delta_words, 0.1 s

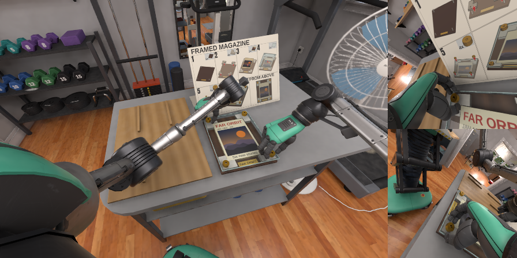R 244 459 312, -1 100 0, -97 -1 -24, 29, tips 15 25 124, 24 69 126, 6 69 125, -10 40 66, -21 39 59. L 38 459 493, 1 100 0, 70 -1 -71, 29, tips 15 -25 124, 24 -69 126, 6 -69 126, -10 -40 66, -22 -39 59. Base. Head 25 40. Camera 1302, -4 72 69, 100 5 0

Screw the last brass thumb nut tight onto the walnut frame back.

R right 0 ccw 1 open 1t500500500m500500500r500500499l500500500 L near 1 ccw 1 tipleft 1 open 1t500500500m500500500r500500500l500500500 B500500500
